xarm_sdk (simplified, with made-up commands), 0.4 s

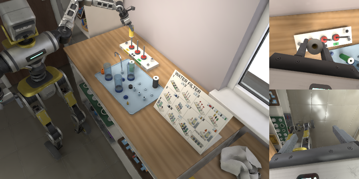R 288 -283 298, 0 0 -100, 0 -100 0, 110. L 131 761 225, 23 35 -91, 84 -55 0, 38. Base. Camera 1129 -305 1111, -45 50 -74, 74 67 0
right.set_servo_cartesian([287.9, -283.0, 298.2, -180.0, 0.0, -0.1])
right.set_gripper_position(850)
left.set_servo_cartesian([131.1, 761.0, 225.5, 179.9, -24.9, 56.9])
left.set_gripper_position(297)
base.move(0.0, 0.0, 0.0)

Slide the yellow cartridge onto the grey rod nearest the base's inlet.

right.set_servo_cartesian([287.8, -283.2, 298.2, -180.0, 0.0, -0.1])
left.set_servo_cartesian([130.9, 761.2, 182.2, 180.0, -25.0, 56.9])
left.set_gripper_position(225)
base.move(-0.1, 0.0, 0.0)
